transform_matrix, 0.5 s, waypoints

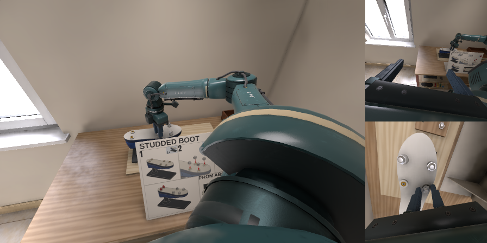R 464 -412 176, 1 1 -100, -96 29 0, 24. L 266 311 600, 64 -62 -45, -74 -66 -13, 110. Base. Head -54 38. Camera 80 -70 633, 46 -64 -62, -81 -59 0
right matrix: -0.292 -0.956 0.007 0.464 -0.956 0.292 0.006 -0.412 -0.008 -0.005 -1.000 0.176; gripper: 0.024
left matrix: 0.217 -0.736 0.641 0.266 -0.415 -0.664 -0.622 0.311 0.883 -0.131 -0.450 0.600; gripper: 0.110
base: 0.000 0.000 0.000
head: -0.943 0.663

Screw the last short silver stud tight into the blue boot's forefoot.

right matrix: -0.242 -0.970 0.007 0.460 -0.970 0.242 0.007 -0.416 -0.008 -0.005 -1.000 0.199; gripper: 0.028
